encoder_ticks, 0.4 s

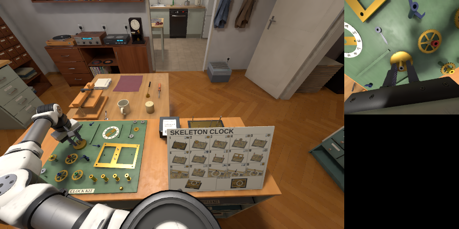R joints -80 87 97 60 90 83 135, 662 501 51, 0 0 -100, -90 43 0, 25. Torso joints 667. Base. Camera 251 -2 661, 70 -2 -71, -3 -100 0
1142,3033,3149,2725,3066,2988,3588,25,667,0,0,2048

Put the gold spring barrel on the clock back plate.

1142,3033,3149,2726,3066,2988,3588,0,667,0,0,2048
